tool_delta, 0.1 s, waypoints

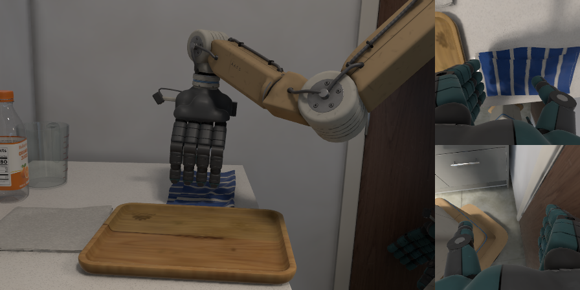R 616 624 1244, -65 75 4, 9 3 100, 156, tips 0 -96 181, 43 93 184, 14 93 184, -14 93 184, -43 93 184. L -34 259 988, -6 100 2, 6 -2 100, 113, tips 0 70 181, 43 -69 184, 14 -69 184, -14 -69 184, -43 -69 184. Camera 1245, 1 21 98, 100 -3 0

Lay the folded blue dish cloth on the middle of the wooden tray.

R500500500500500500500 L498497504500499499494t500496500i500503500m500503500r500503500l500503500
